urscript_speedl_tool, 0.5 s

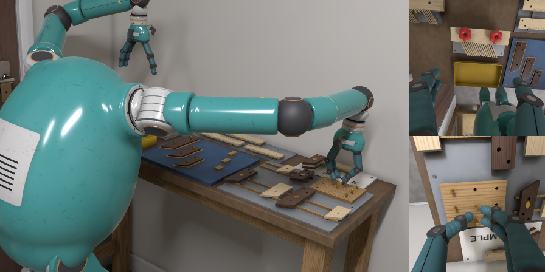R 427 599 1376, -7 100 3, -77 -7 63, 12, tips 0 -15 145, 12 14 147, -12 14 146. L -209 403 1791, 0 100 0, 79 0 -61, 126, tips 0 75 145, 12 -74 147, -12 -74 147. Base. Camera 640, 2 34 94, 100 -5 0

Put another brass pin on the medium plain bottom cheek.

speedl(in_tool([0.000, -0.002, 0.008, 0.00, 0.00, 0.00]), a=5) # right
rq_move(231) # right
set_thumb([0.000, 0.000, 0.000]) # right
set_index([0.000, 0.000, 0.000]) # right
set_middle([0.000, 0.000, 0.000]) # right
speedl(in_tool([0.000, 0.000, 0.000, 0.00, 0.00, 0.00]), a=5) # left
rq_move(0) # left
set_thumb([0.000, 0.000, 0.000]) # left
set_index([0.000, 0.000, 0.000]) # left
set_middle([0.000, 0.000, 0.000]) # left
set_base([0.000, 0.000, 0.000])
